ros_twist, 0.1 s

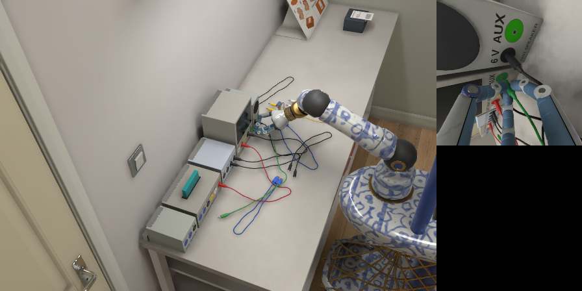R 645 -142 869, 78 32 -54, -62 24 -75, 7, tips 0 -12 143, 11 5 145, -11 3 145. Base. Camera 68 1230 2287, 35 -61 -71, -90 -43 -8

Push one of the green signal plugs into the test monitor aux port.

twist: {linear: {x: 0.000, y: 0.000, z: 0.000}, angular: {x: 0.00, y: 0.00, z: 0.00}}
gripper: {position: 0.000}
thumb: {thumb_x: 0.000, thumb_y: 0.000, thumb_z: 0.000}
index: {index_x: 0.000, index_y: 0.000, index_z: 0.000}
middle: {middle_x: 0.000, middle_y: 0.000, middle_z: 0.000}
cmd_vel: {linear: {x: 0.000, y: 0.000}, angular: {z: 0.00}}
